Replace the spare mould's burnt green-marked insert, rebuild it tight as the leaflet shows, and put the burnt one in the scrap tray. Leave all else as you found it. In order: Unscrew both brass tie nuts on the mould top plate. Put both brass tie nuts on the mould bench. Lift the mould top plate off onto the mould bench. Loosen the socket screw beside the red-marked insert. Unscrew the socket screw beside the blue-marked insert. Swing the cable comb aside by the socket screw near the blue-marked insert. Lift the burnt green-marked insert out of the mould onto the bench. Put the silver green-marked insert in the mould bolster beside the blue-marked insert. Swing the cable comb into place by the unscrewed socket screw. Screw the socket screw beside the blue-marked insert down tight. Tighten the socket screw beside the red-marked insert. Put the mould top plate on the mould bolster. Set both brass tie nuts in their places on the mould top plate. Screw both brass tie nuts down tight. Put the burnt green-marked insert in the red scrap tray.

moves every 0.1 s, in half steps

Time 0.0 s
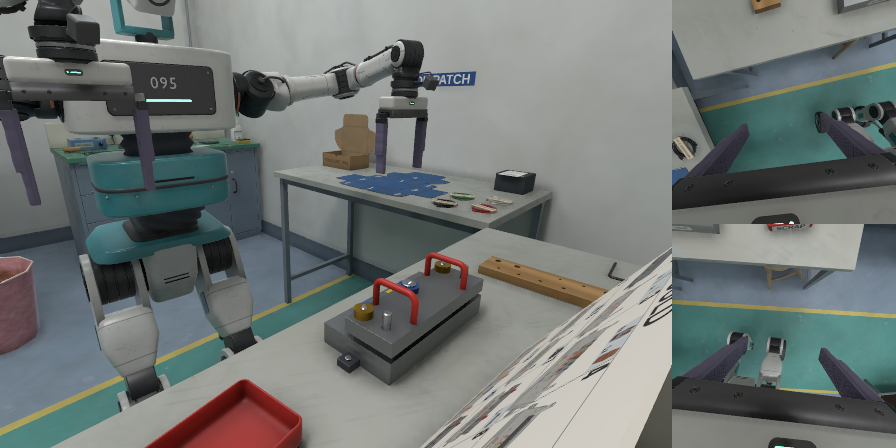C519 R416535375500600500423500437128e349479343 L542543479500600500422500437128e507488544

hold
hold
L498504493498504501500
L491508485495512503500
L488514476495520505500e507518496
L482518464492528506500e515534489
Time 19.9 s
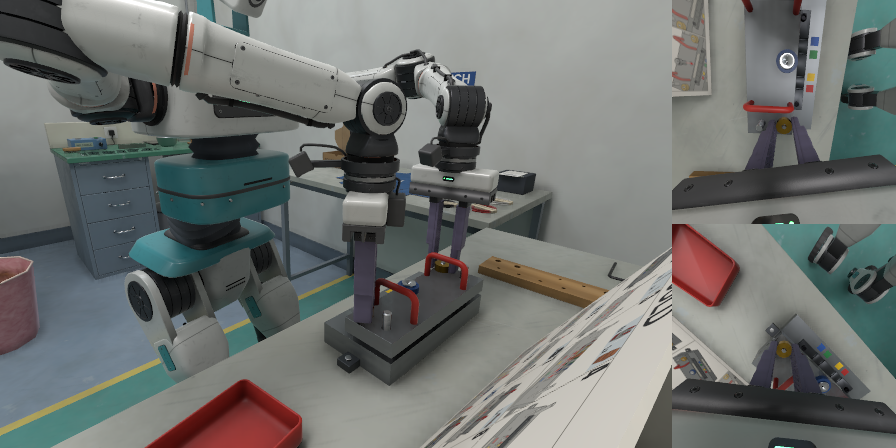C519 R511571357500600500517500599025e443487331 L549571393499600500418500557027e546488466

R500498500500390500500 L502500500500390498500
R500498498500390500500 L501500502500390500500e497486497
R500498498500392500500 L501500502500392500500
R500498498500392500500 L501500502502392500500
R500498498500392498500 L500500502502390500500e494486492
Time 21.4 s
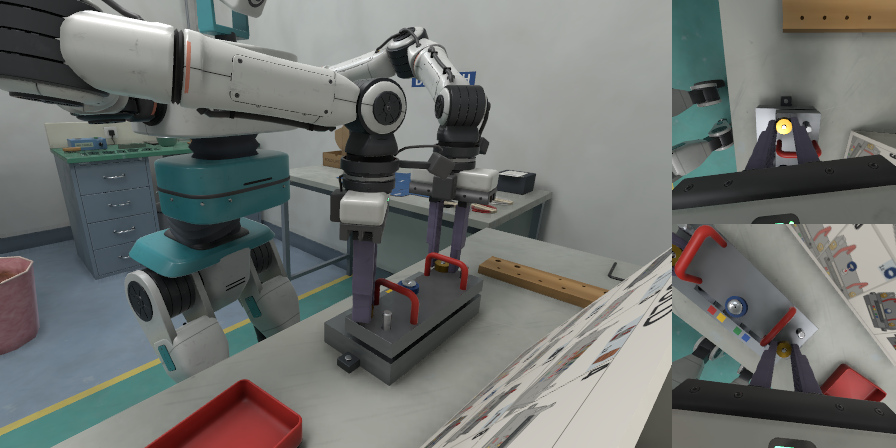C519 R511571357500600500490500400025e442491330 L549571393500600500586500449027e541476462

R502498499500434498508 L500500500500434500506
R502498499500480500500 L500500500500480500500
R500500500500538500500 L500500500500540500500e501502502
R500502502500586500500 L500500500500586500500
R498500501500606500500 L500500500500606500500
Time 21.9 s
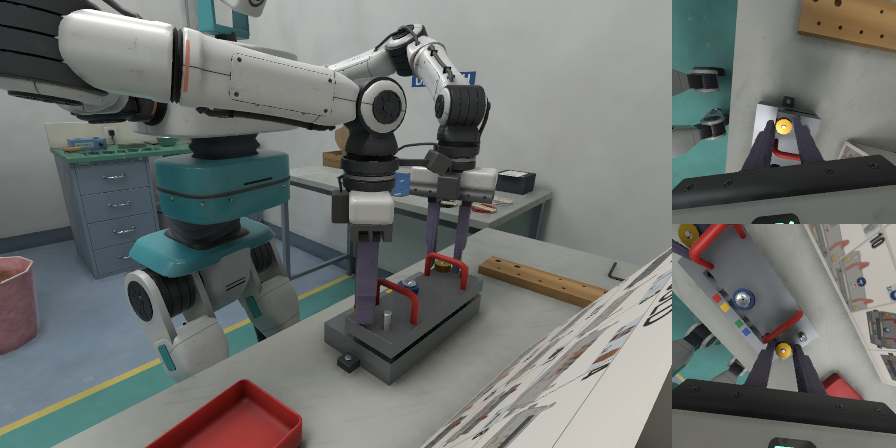C519 R511571356500600500487500401033e442491330 L549571393500600500585500447033e541476463

R500500500500608500500e501492502 L500500500500610500500e509516506
R500500500500610500500 L500500500500610500500
R500500502502610500500 L500500500500608500500e507514504
R500500500502608500500 L500502500502608500500
R500500498500608500500 L500500498500610500500
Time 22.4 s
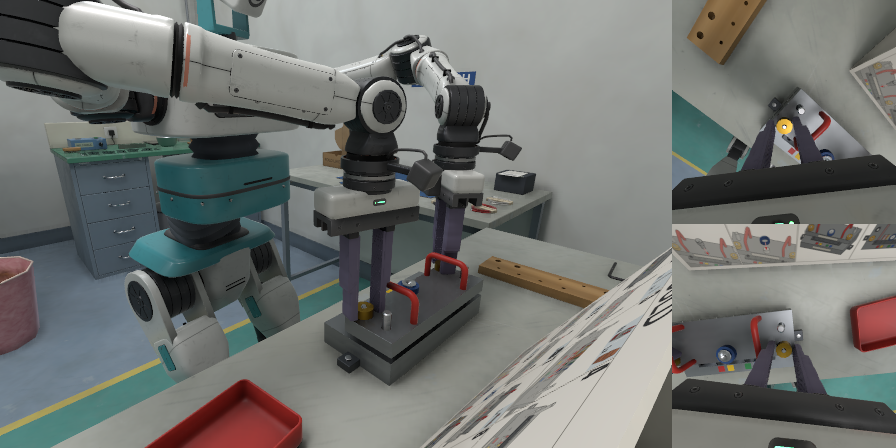C519 R511571356500600500408500461033e442490331 L549571393500600500497500400033e543481464

R500502500500610500500e501492502 L500500500500610500500e505512503
R500500502500610500500 L500500502500608500500
R500498500500608500500 L500500500500608500500
R500500500500608500500 L500502500500608500500e503510503
R500502500500610500500 L500500500500610500500
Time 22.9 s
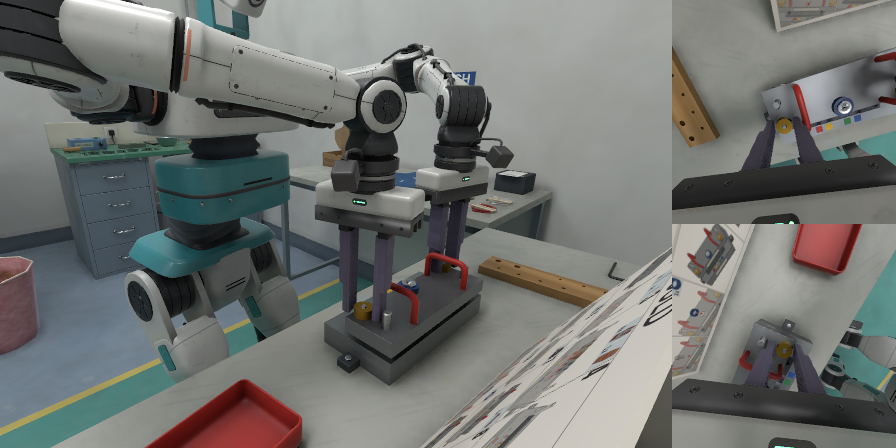C519 R511571356500600500419500559033e442488331 L549571393500600500412500452033e545484466

R500500500500608500500e501490502 L500498500500610500500
R500500500500608500500 L500500500500608500500
R500500500500610500500 L500500500500608498500e502508500
R500500502500610500500 L500500500500610498500
R500498500500608500500 L500500500500610500500e502508500
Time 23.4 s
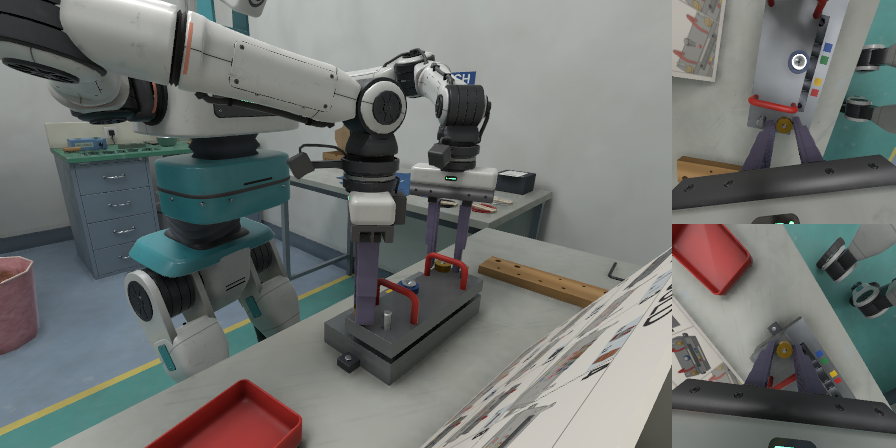C519 R511571356500600500510500599033e443486331 L549571393500600500414500551033e546488466

R500500500500608500500 L502502500500608500500
R500500500500608500500e501488502 L500500500500608500500e500506500
R500500500500608500500 L498500500500610500500
R500500500500610500500 L500500500500610500500
R500500500500610500500 L500500500500608500500e501506502
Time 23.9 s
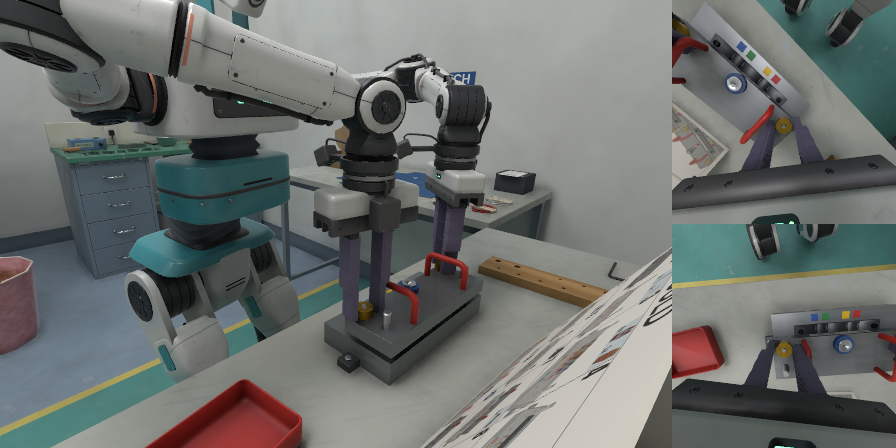C519 R511571356500600500591500542033e443484332 L549571393500600500501500600033e546490467

R500500500500608500500 L500500498500608500500
R500500500500608500500 L500500500500610500500e500502500
R500500500500610500500e503486505 L500500500500610500500
R500500500500610500500 L500500500500608500500
R500500500500602500467 L500500500500602500467
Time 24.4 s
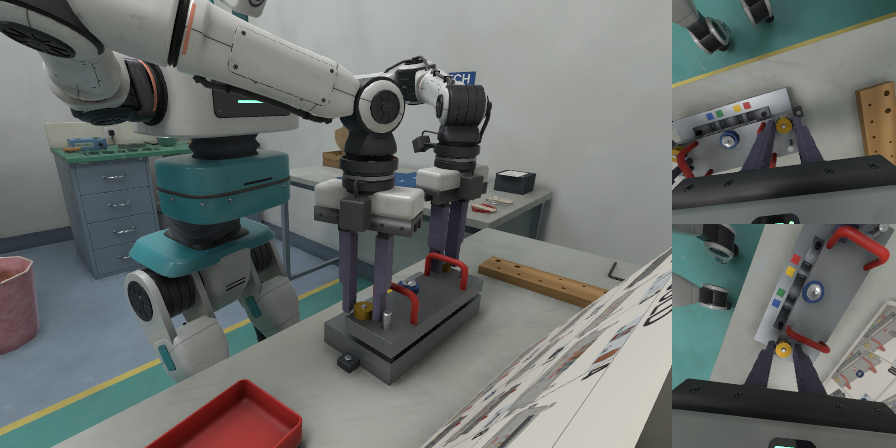C519 R511571356501600500582499443033e443481333 L549571393500600500586500550033e547492467

R500500500501566502500 L500500500500566500500
R500500500502526500500 L500500500500526500500
R500500500500506500500 L500500500
L502500500500502500500
hold
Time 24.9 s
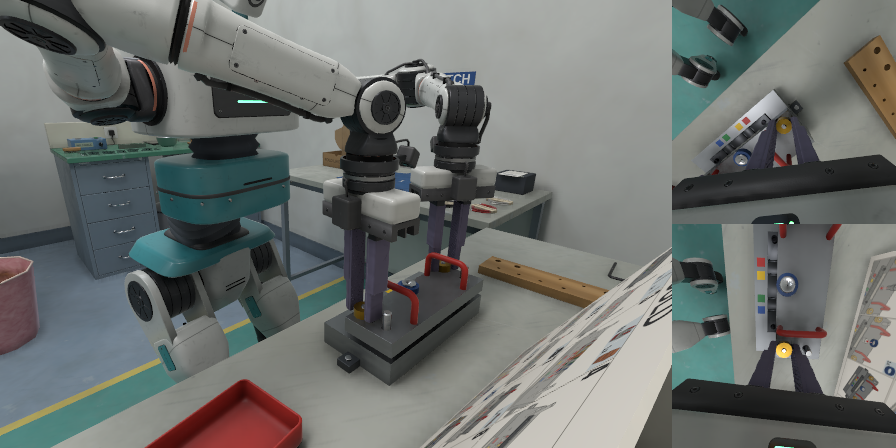C519 R511571357500600500561500421027e443480333 L549571393500600500598500522026e547493467

hold
hold
hold
R500500500500454500500 L500500500500452500500e499492498
R500500500500408500500 L500500500500406500500
R500500500500392500500e499506498 L500500500500392500500
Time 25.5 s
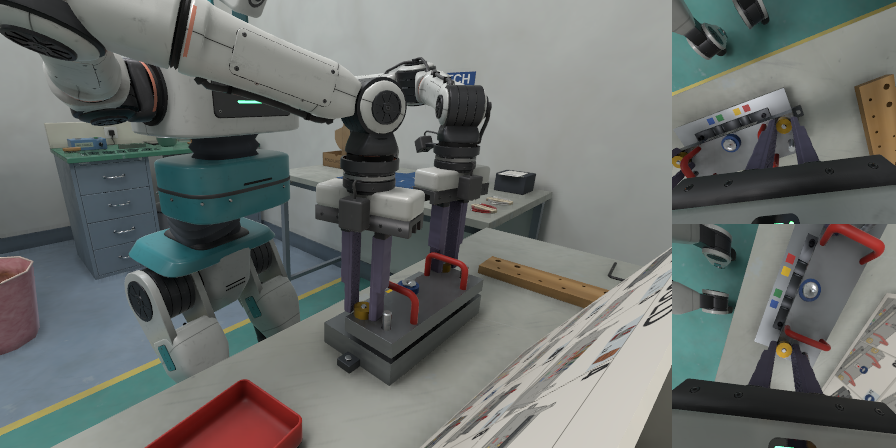C519 R511571357500600500584500446027e443482333 L549571393500600500584500554026e547492467

R500500500500392500500 L500500500500392500500
R500500500500392500500 L500500500500392500500e498488500
R500500500500390498500 L500500500500392500500
R500500500500390498500 L500500500500392500500
R500500500500392500500 L500500500500390500500e498490500
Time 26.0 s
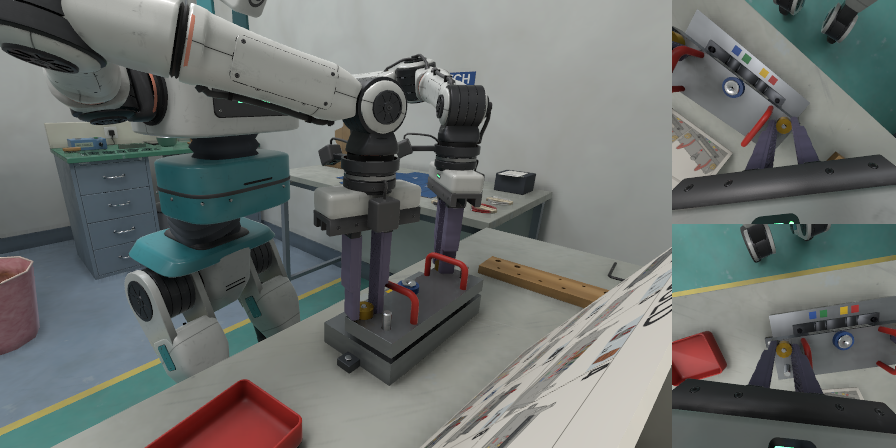C519 R511571357500600500584500554027e443484332 L549571393499600500487500599026e546490467

R500500500500392498500 L500500500500390500500
R500500500500390498500e497504497 L500500500500392498500
R500500500500390500500 L500500500500392498500
R500500500500390500500 L500500500500390500500e498488501
R500500498500392498500 L500500500500390500500
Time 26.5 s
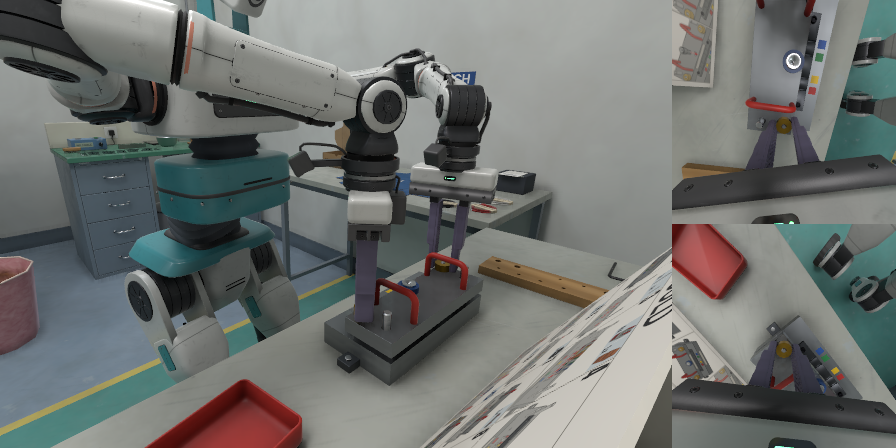C519 R511571357500600500496500600027e443486331 L549571393500600500408500539026e546487466

R500500498500392500500 L500500500500392500500
R500500498500390500500 L500500500500392500500e496484499
R500500498500390500500 L502500500500390500500
R500500498500392500500e500500500 L500500500500390500500
R500500498500392500500 L502500500500390500500
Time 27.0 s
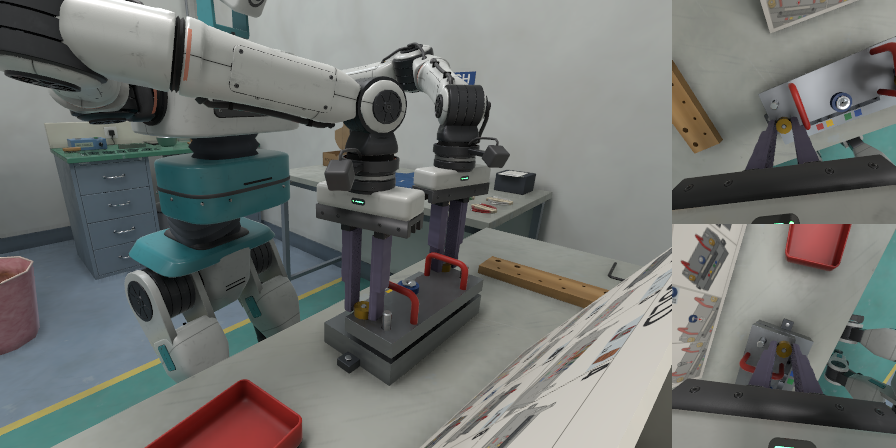C519 R511571357500600500418500557027e442488331 L549571393500600500414500450026e545484466

R500500498500390500500 L502500500500392500500e495488495
R500500498500390500500 L502500500500392500500
R500500498500392500500 L502500500500390500500e493484494
R500500498500392500500 L502500500500390500500
R500500498500392500500 L502500500500390500500
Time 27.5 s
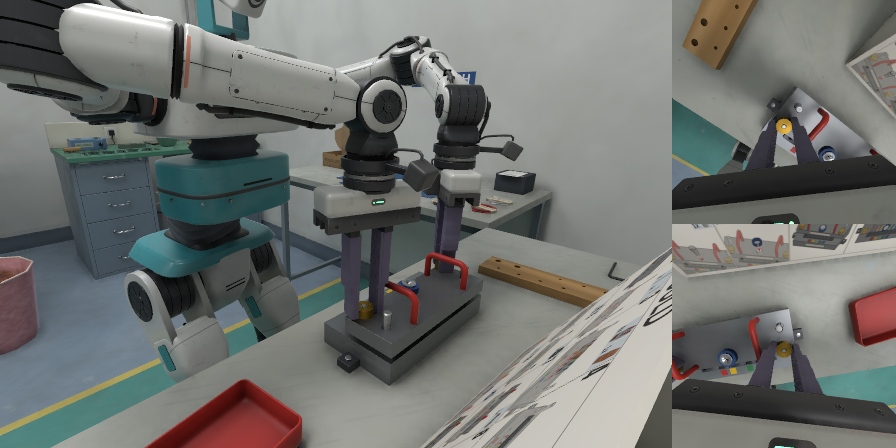C519 R511571357500600500414500449027e442490331 L549571393500600500510500400026e543481464

R500500498500390500500e498500500 L502500500500392500500e493482494
R500500498500390498500 L502500500500392500500
R500500498500392498500 L502500500500390500500
R500500498500392500500 L502500500500390500500e490482491
R500500498500398500510 L502500500500398500510
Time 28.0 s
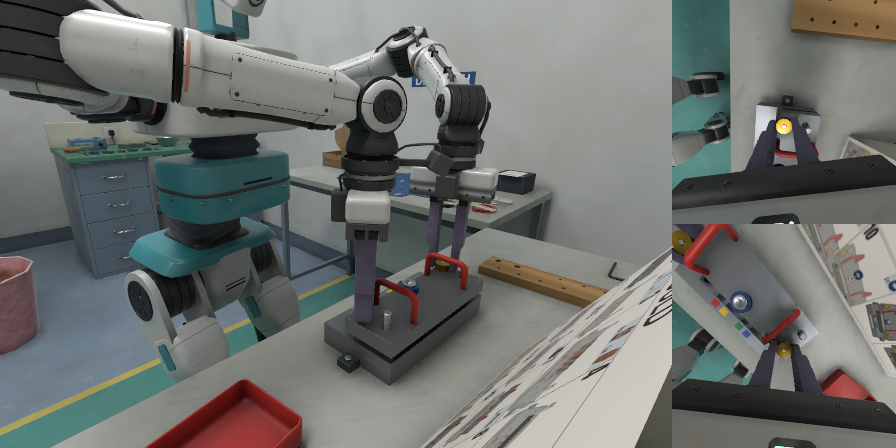C519 R511571357500600500500500400027e442492330 L549571393500600500590500457026e541476463

R500500498500434498506 L502500500502434500507
R500500498500480500500 L502500500502480500500
R500500498500538500500 L502500500500540498500
R501500502500586500500e501490502 L500500500500586500500e506510508
R501500502500606500500 L502500500500606500500
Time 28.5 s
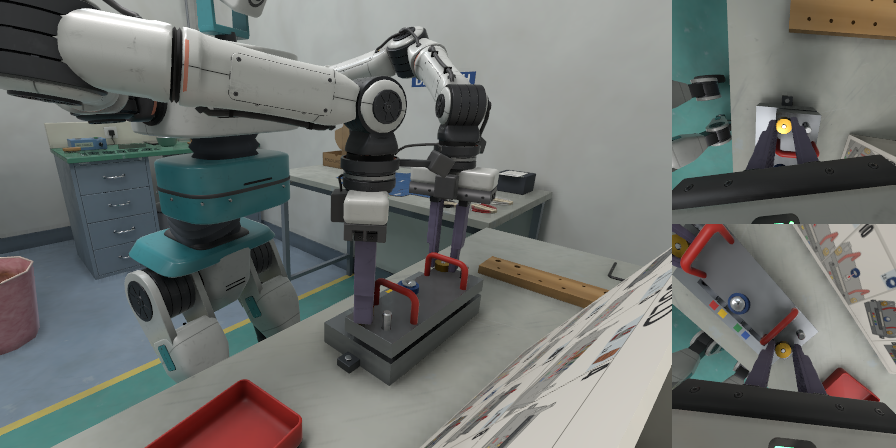C519 R511570356500600500477500403033e442491330 L549571393500600500578500438025e541477463

R500498502500610500500 L502500500500610500500
R500500500500610500500 L502500500500610500500e507512506
R500500500500608500500 L498500500500608500500
R500500500500608500500 L498500500500608500500
R500500500500610500500e501490502 L498500500500610500500e507514506
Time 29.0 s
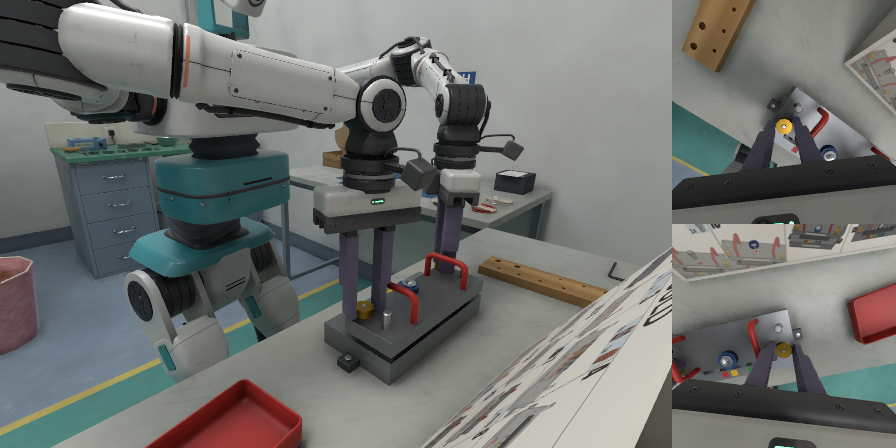C519 R511570356500600500404500471033e442490330 L549571393500600500486500401033e544481465

R500500500500610500500 L500500500500610500500
R500500500500608500500 L500500500500608500500e505512505
R500500500502608500500 L500500500500608500500
R500500500500610500500 L500500500500608500500e503510503
R500500500500610500500 L500500500500608500500
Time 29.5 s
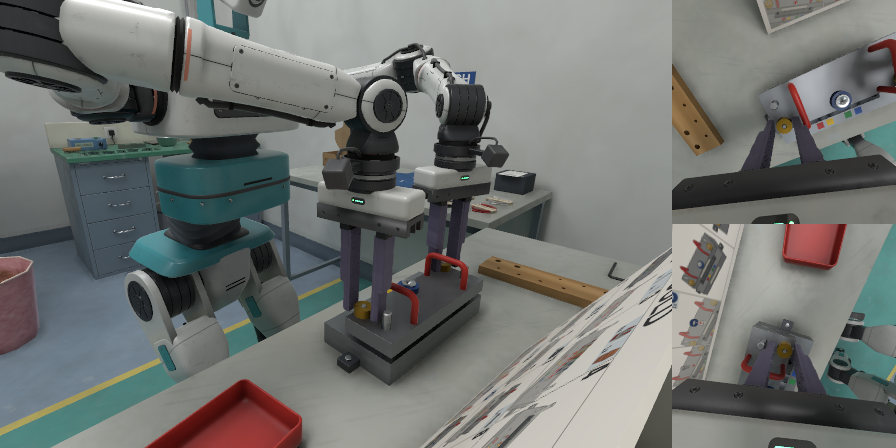C519 R511570356500600500426500568033e442488331 L549571393500600500408500461033e545484466

R500500502500608500500e500488502 L500500500500610500500
R500500500500608500500 L500502500500610500500
R502500500500608500500 L500500500500608498500e502508500
R500500500500610500500 L500500500500608498500
R500500500500610500500 L498500500500608500500e500504498
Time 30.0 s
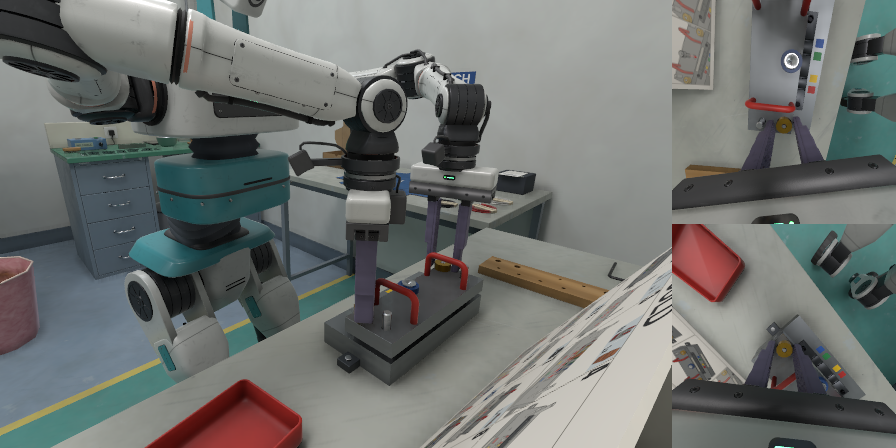C519 R511570356500600500510500599033e443486331 L549570393500600500414500551033e546488467

R500500500500608500500 L500500500500608500500
R500500500500608500500 L500498498500610500500
R500500500500610500500e501486502 L500500500500610500500e500506500
R500500500500610500500 L500502500500608500500
R500500500500608500500 L500500500500608500500
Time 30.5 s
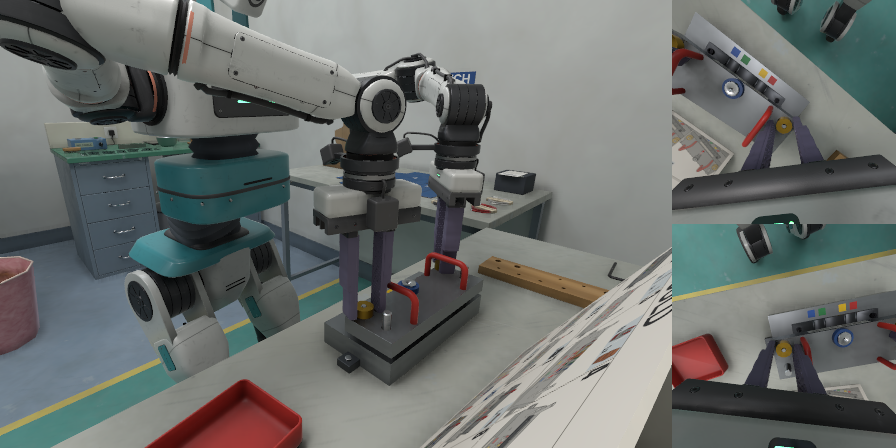C519 R511570357500600500595500532033e443484332 L549571393500600500510500599033e546490467

R500500500500608500500 L500500500500608500500e501508502
R500500500500610502500 L502500500500610500500
R498500500500610502500 L500500500500610500500e501504504
R500500500500608500500 L500500500500608500500
R500500500500602500467e503486505 L500500500500602500467
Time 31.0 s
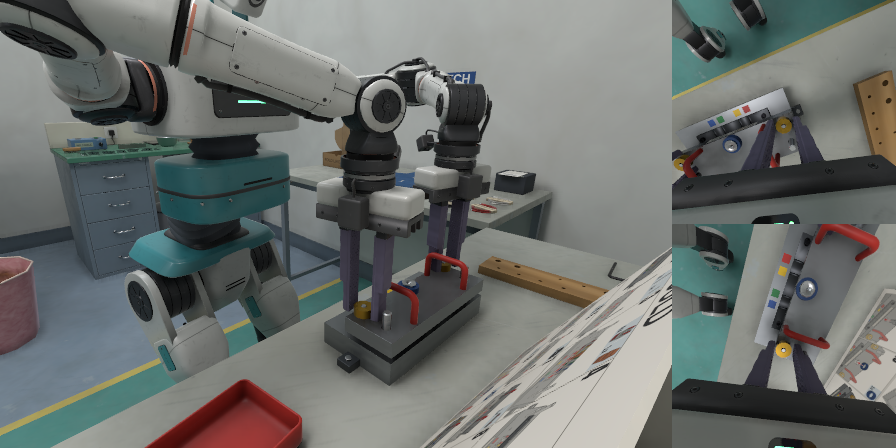C519 R511570356500600500576500435033e443481333 L549570393500600500591500542033e547492467

R500500500500566500500 L500502500500566500500
R500498500500526500500 L500500500500526500500
L500500500500506500500
R500500498500502500500
hold
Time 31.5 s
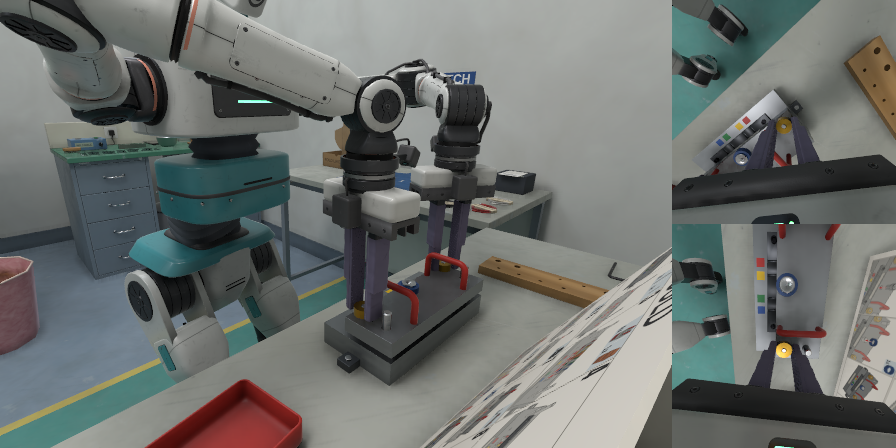C519 R511570357500600500561500421027e444480333 L549571393500600500597500522027e547493467

hold
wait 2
R500500500500454500500 L502500500500454500500e500494502
R500500500500408500500 L500500500500408500500
R500500498500392500500 L500498500500392500500e499490498
R500500498500392500500 L500498500500392500500
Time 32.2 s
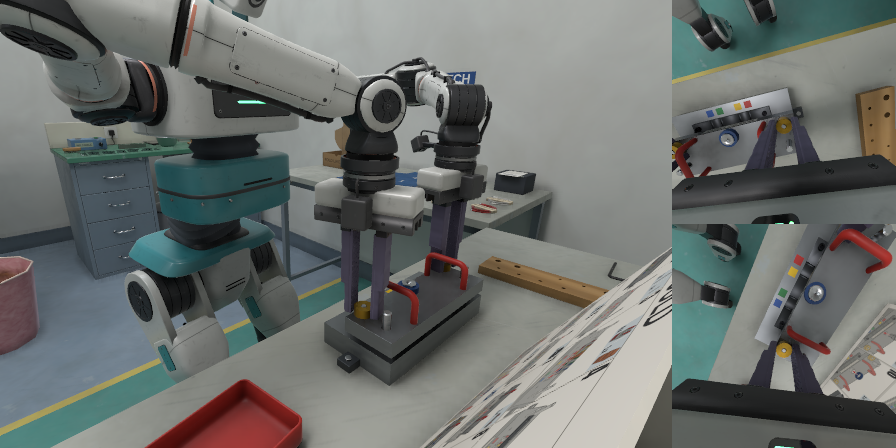C519 R511570357500600500593500464027e443482333 L549571393500600500572500570027e547491467

R500500500500390500500 L500498500500392500500
R500500500500390500500e499506498 L500498500500390500500e498490500
R500500500500392500500 L500498500500390500500
R500500500500392500500 L500498500500392500500
R500500498500390500500 L500498500500392500500e498488500
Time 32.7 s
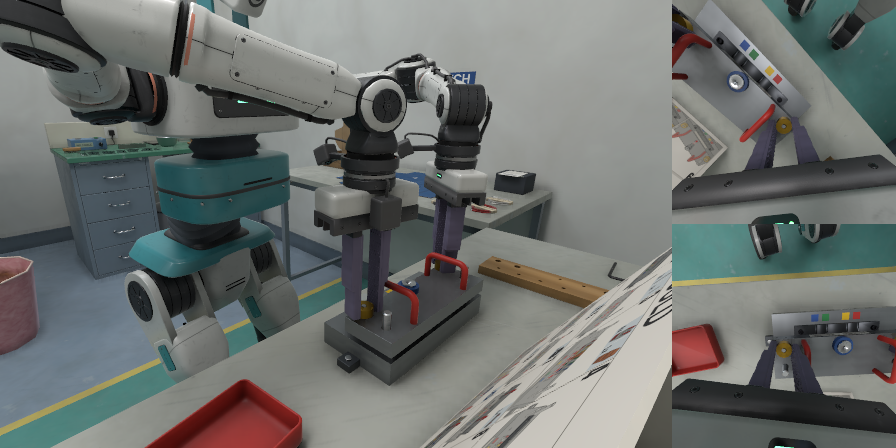C519 R511570357500600500579500562027e443485332 L549571393500600500477500597027e546490467

R500500498500390500500 L500498500500390500500
R500500498500392500500 L500498500500390500500
R500500498500392500500 L500498500500390500500e497488495
R500500498500390500500 L500498500500392500500
R500500498500390500500e500502500 L500498500500392500500
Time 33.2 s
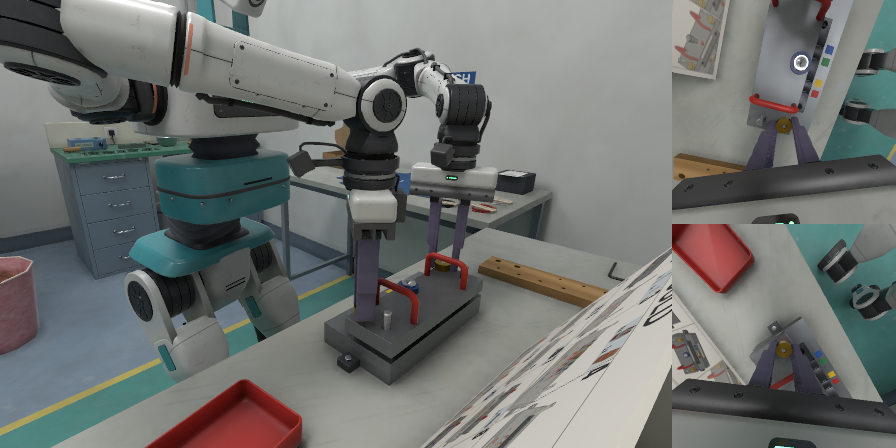C519 R511570357500600500497500600027e442487331 L549571393500600500408500539027e546487466

R500500498500392500500 L500498500500390500500
R500500498500392500500 L500498500500390500500e495484495
R500500498500390500500 L500498500500392500500
R500500498500390500500 L502498500500392500500
R500500498500390500500 L502498500500390500500e495486495
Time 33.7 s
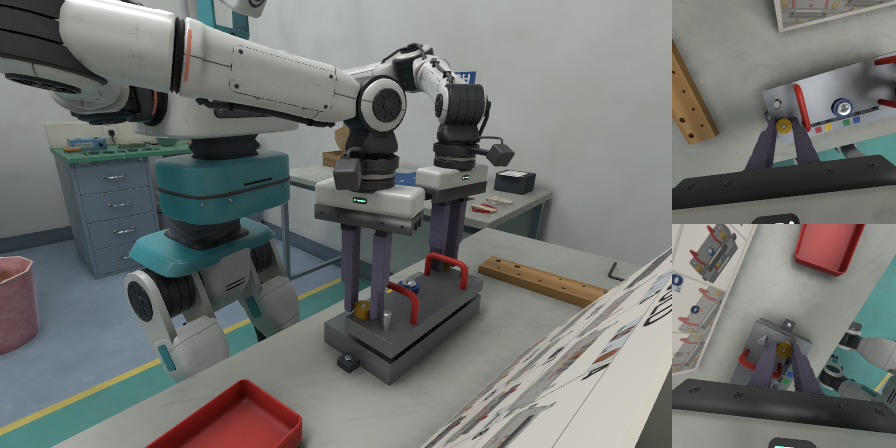C519 R511570357500600500408500539027e442489331 L549570393500600500426500433027e545484466

R500500498500392500500 L502498500500390500500
R500500498500392500500e500500500 L502498500500390500500e494484492
R500500498500390500500 L502498500500390500500
R500500498500390500500 L502498500500392500500
R500500498500392500500 L502498500500392500500e492482492
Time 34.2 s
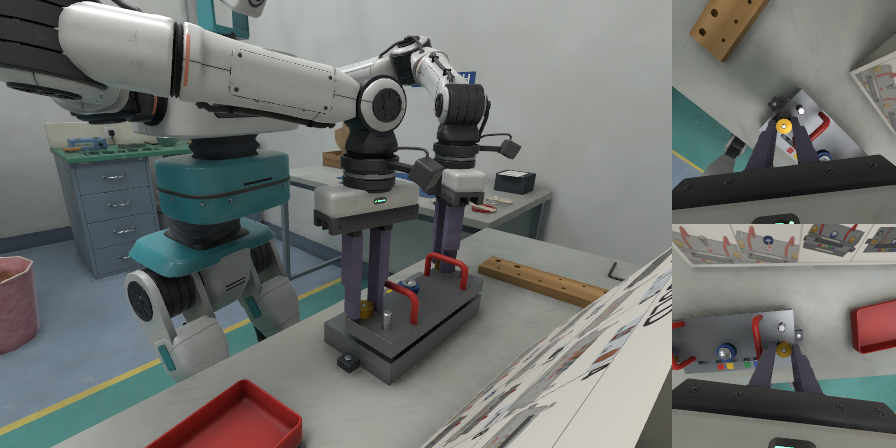C519 R511570357500600500414500449027e442490331 L549570393500600500511500401027e543480464

R500500498500392500500 L502498500500390500500
R500500498500390500500 L502498500500390500500
R500500498500390500500e498500500 L502498500500390500500e489480493
R500500498500398500510 L502498500500398500510
R500500498500434500507 L502498500500434500506
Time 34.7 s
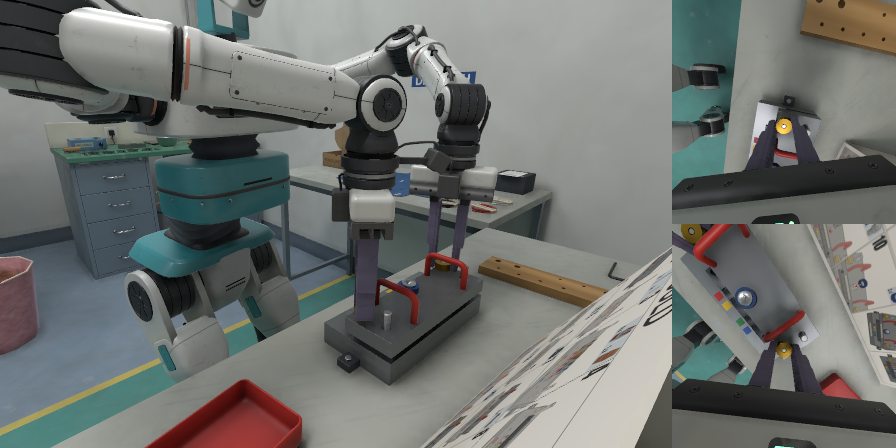C519 R511570357500600500509500400027e442491330 L549570393500600500594500466027e541476462

R500500498500480500500 L502498500500480500500
R500500498500536500500 L502498500500536500500
R500500500500582500500 L502498500500582500500e507510506
R500498502500600500500 L502498500500602500500
R500498502500604500500 L502498500500606500500
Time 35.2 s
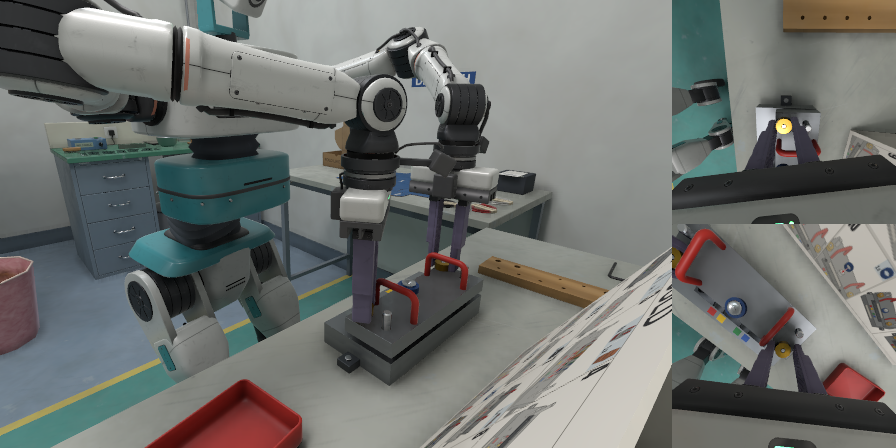C519 R511570356500600500470500405034e442491330 L549570393500600500574500433033e542477463

R500500502500604500500e500492500 L500500500500606500500e507514506
R500502500500602500500 L498502501500604500500
R500500500500602500500 L498502500500604500500
R502500500500604500500 L500500500500602500500e505512503
R502500500500604500500 L500500500502602500500
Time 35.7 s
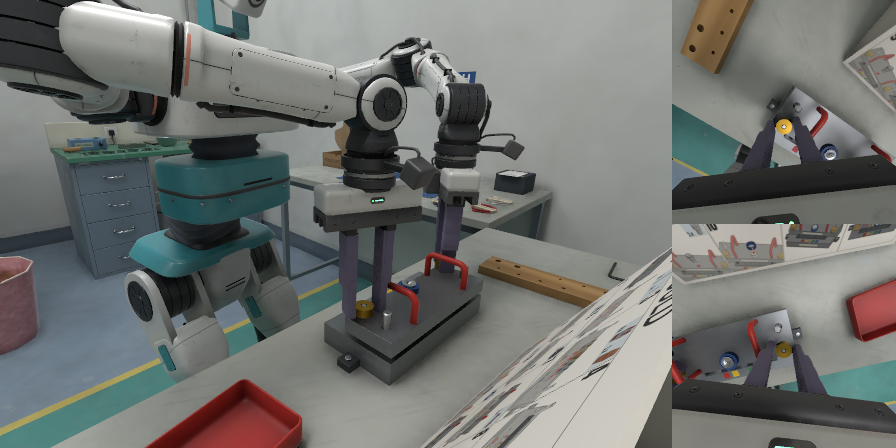C519 R511570356500600500407500463034e442490331 L549570393500600500494500400033e544481465

R500500500500602498500e498492500 L498500500500604500500
R500500500500602498500 L500502500500604500500
R500500500500602500500 L500500502500602500500
R500500500502602500500e501492502 L500500500500602500500e501508502
R500500500500604500500 L500500500500604498500
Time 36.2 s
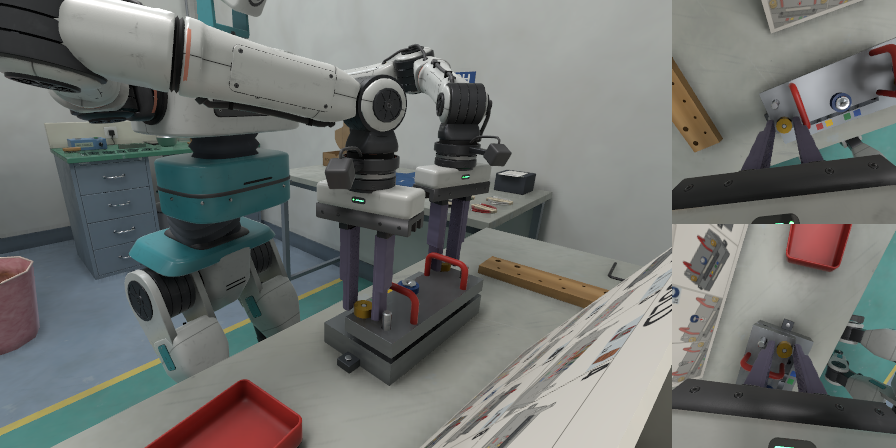C519 R511570356500600500423500564034e442488331 L549570393500600500409499458033e545485466

R500500500500604500500 L500500500500604498500
R500498502500602500500 L500500500500602500500e503510503
R500500500500602500500 L502500500500602500500
R500500500500602500500 L500500500500602500500e502506500
R500500500500602500500 L500500500500604500500
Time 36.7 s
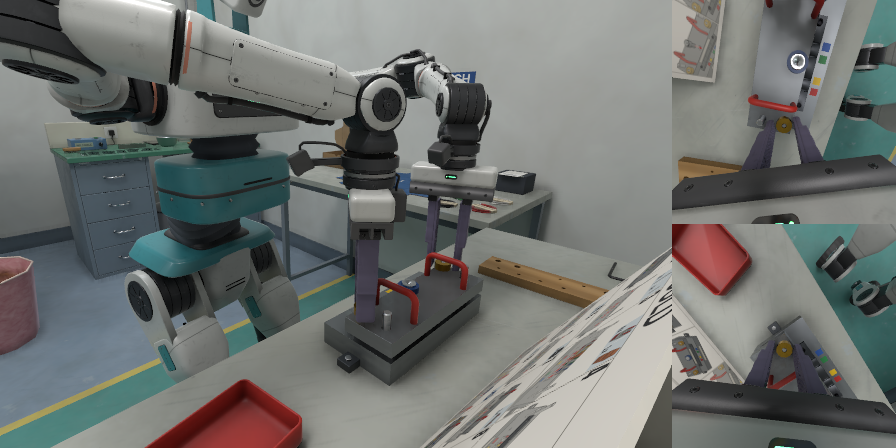C519 R511570356500600500511500599034e442486331 L549570393500600500414500552033e546488467

R500500500500604500500e500490502 L500500500500604500500
R500500500500604500500 L500500500500602500500e500506498
R500500500500602500500 L500500500500602500500
R500500500500602500500 L500500500500604500500
R500500500500602500500e501486502 L500500500500604500500e500504502
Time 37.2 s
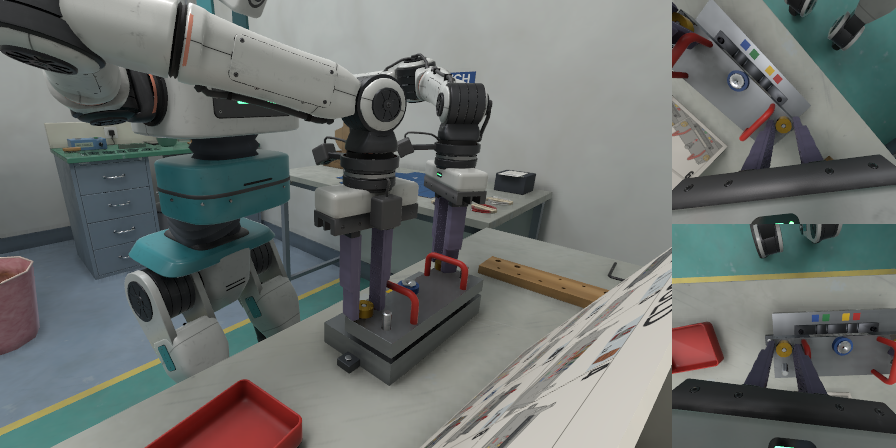C519 R511570356500600500589500547034e443484332 L549570393500600500496500600033e546490467

R500500500500602500500 L500500500500602500500
R500500500500604500500 L500500500500602500500
R498500500500604500500 L500502500500602500500e501504504
R500500500500596500466 L500500498500596500467
R500500502502562500500 L500498500500564500500
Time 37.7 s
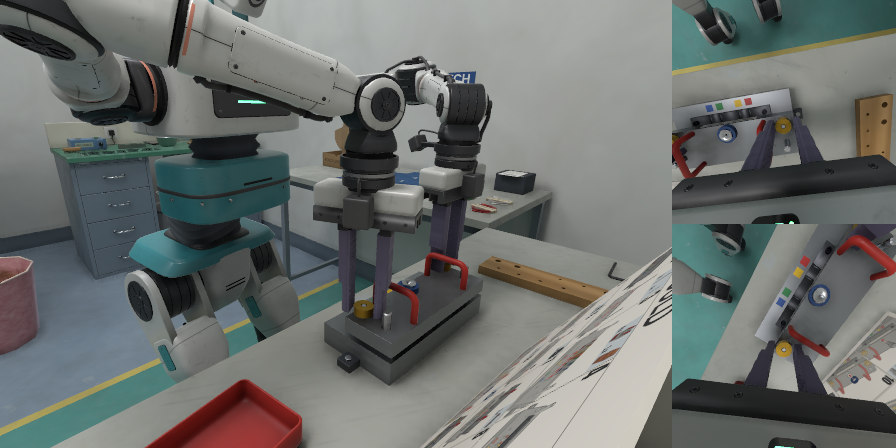C519 R511570356500600500592500462034e443481333 L549570393500600500574500568033e547492467

R500500500502526500500 L500500500500526500500
L500502500500506500500
hold
hold
hold
hold
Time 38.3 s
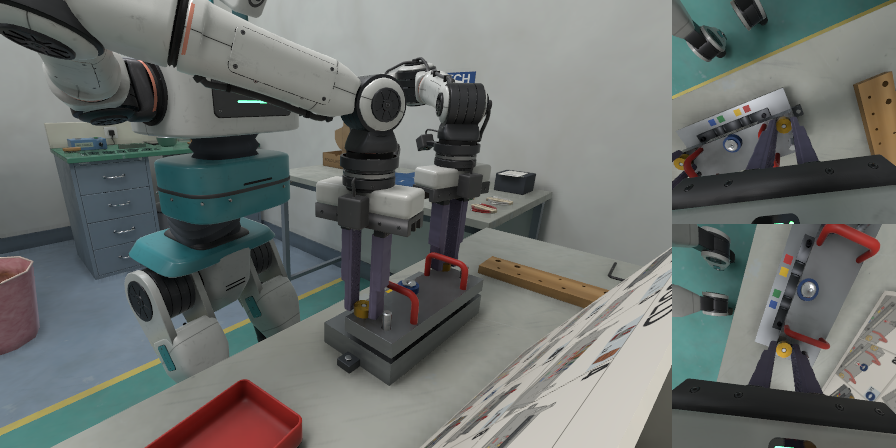C519 R511570357500600501583500444027e443481333 L549570393500600500586500551025e547492467

R500500500498456500500 L500500500500456500500
R500500500498414500500e500502500 L500500500500414500500e500492500
R500500500500400500500 L500500500500400500500
R500500500500398500500 L500500500500398500500
R500500500500398500500 L500500500500398500500e498488500
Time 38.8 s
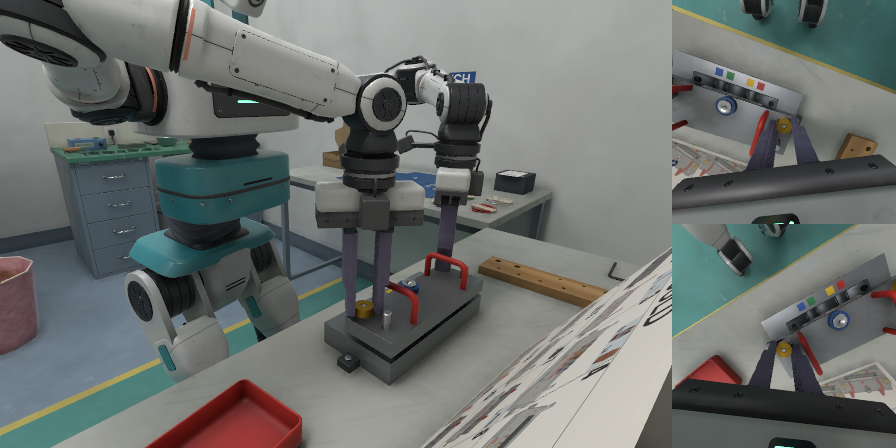C519 R511570357500600500599500512027e443483332 L549570393500600500532500595025e547491467

R500500500500398500500 L500500500500398500500
R500500500500398500500 L500500500500398500500
R500500500500398500500 L500500500500398500500e498490500
R500500500500398498500 L500500500500398500500
R500500500500398500500e500502500 L500500500500398500500
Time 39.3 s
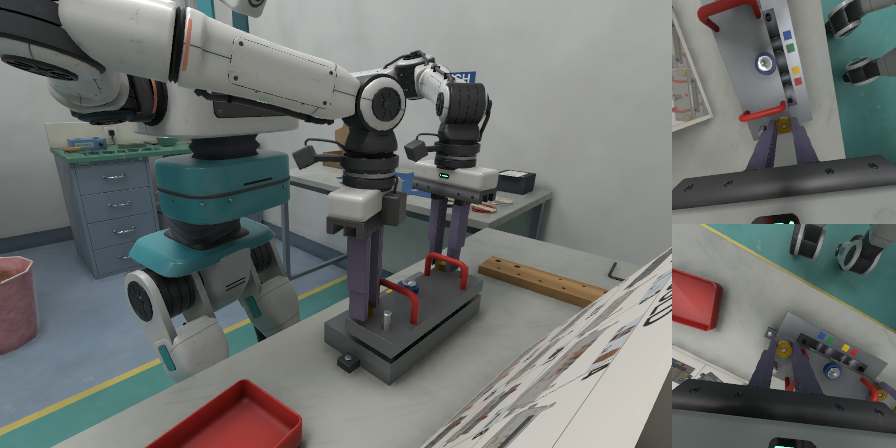C519 R511570357500600500538500593027e442486331 L549570393500600500432500574025e546488467

R500500500500398500500 L500500500500398500500
R500500500500398500500 L500500500500398500500e498490500
R500500498500398500500 L500500500500398500500
R500500498500398500500 L500500500500398500500e497490495
R500500498500398500500 L500500500500398500500
